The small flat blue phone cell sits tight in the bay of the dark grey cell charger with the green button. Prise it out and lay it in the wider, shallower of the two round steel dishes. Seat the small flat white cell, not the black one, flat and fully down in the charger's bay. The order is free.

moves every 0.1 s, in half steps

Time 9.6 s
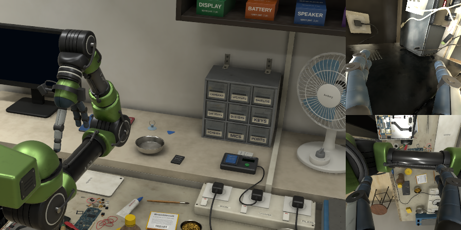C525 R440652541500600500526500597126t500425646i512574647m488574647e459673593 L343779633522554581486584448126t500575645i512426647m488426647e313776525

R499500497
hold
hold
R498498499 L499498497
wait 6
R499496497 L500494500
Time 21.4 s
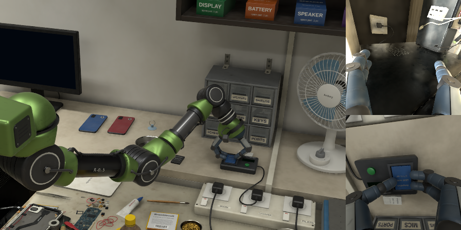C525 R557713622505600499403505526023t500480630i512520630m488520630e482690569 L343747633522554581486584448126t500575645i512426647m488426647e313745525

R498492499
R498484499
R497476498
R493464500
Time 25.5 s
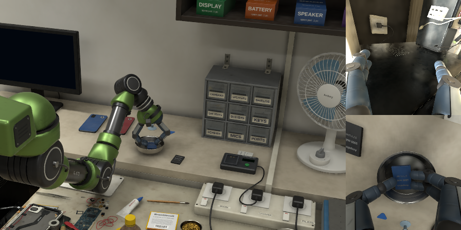C525 R488715645506599491400505492023t500480630i512520630m488520630e446707580 L343747633522554581486584448126t500575645i512426647m488426647e313745525

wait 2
R499496497t500504498i500497499m500497499
R499494497t500501500i500499500m500499500
R499490497t500499500i500501500m500501500
R501482498t500498500i500502500m500502500
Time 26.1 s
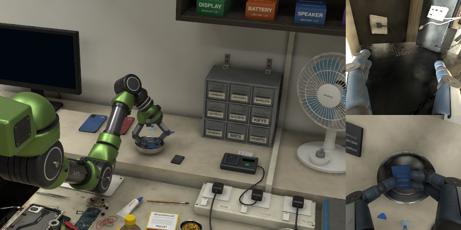C525 R488714645506599491400505491023t500479630i512520631m488520631e446707580 L343747633522554581486584448126t500575645i512426647m488426647e313745525

R507464497503502499500t500496500i500504500m500504500
R518448498506504499500t500489500i500511500m500511500
R549442495510508500500t500482509i500518510m500518510
R582448494513512502500t500486509i500513509m500513509
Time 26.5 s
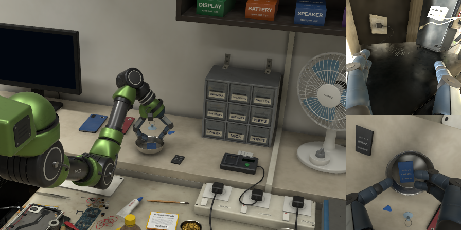C525 R491707645506600494400506494045t500469632i512530633m488530633e448703581 L343747633522554581486584448126t500575645i512426647m488426647e313745525

R608468492516512501500t500490508i500508507m500508507
R622484492516512501500i500504503m500504503
R627494493517512500500
R628496491517514500500i500501501m500501501
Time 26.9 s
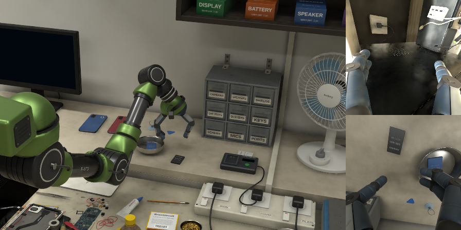C525 R511703644505600502400505501064t500459640i512540641m488540641e459698580 L343747633522554581486584448126t500575645i512426647m488426647e313745525

R628498491519514501500
R628498491519512501500
R627498493517512500500
R627498493517512500500
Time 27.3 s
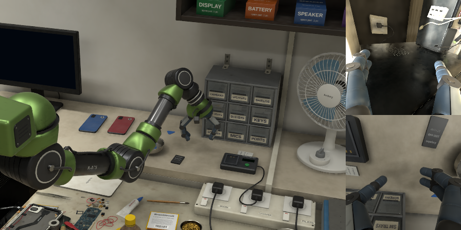C525 R533703643504599512401503510064t500459640i512540641m488540641e471692577 L343747633522554581486584448126t500575645i512426647m488426647e313745525

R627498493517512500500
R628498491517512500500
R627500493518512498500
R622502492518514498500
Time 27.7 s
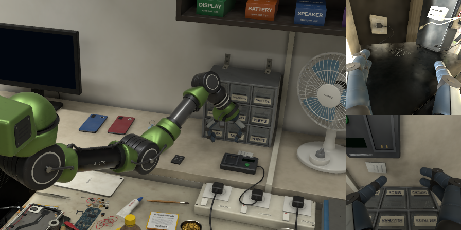C525 R556703641505598521401502517064t500459640i512540641m488540641e482682573 L343747633522554581486584448126t500575645i512426647m488426647e313745525

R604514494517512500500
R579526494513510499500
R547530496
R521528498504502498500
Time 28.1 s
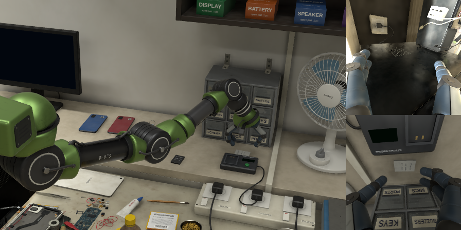C525 R572707640506596528403500523064t500459640i512540641m488540641e489671570 L343747633522554581486584448126t500575645i512426647m488426647e313745525

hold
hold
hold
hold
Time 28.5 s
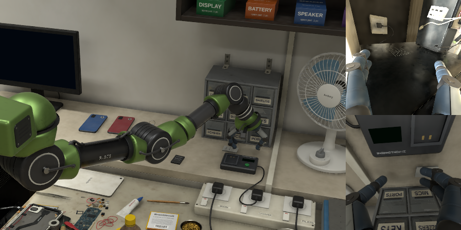C525 R572710640507596529403500523064t500459640i512540641m488540641e490672570 L343747633522554581486584448126t500575645i512426647m488426647e313745525

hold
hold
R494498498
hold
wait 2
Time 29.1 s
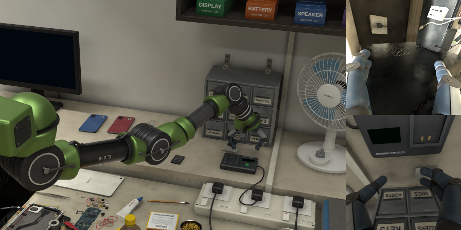C525 R572710640507596528403500523064t500459640i512540641m488540641e489673570 L343747633522554581486584448126t500575645i512426647m488426647e313745525

R487496505
R476498513
R464498521
R455500527
